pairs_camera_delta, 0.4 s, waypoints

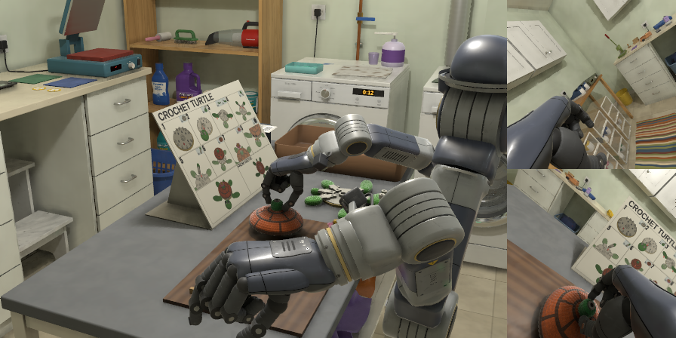R 54 75 1294, -22 88 43, -89 -36 29, 14, tips 16 26 123, 16 67 124, 6 43 73, -10 41 66, -22 39 59. L -34 168 620, -49 83 27, 87 44 23, 27, tips 15 -18 124, 15 -76 125, 7 -44 74, -10 -40 66, -21 -39 60. Base. Camera 597, 0 -94 -35

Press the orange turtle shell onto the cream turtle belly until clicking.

R: position x=+0 y=-2 z=-1 grip=-14 thumb thumb_x=+2 thumb_y=+24 thumb_z=-7 index index_x=+3 index_y=-24 index_z=-8 middle middle_x=+0 middle_y=+0 middle_z=-5 ring ring_x=+0 ring_y=+0 ring_z=-4 little little_x=+2 little_y=+0 little_z=-4 | L: position x=+0 y=+0 z=+0 grip=+1 thumb thumb_x=+0 thumb_y=+0 thumb_z=+0 index index_x=+0 index_y=+1 index_z=+0 middle middle_x=+0 middle_y=+0 middle_z=+0 ring ring_x=+0 ring_y=+0 ring_z=+0 little little_x=-1 little_y=+0 little_z=+0 | base forward=+0 left=+0 turn_left=+0.0
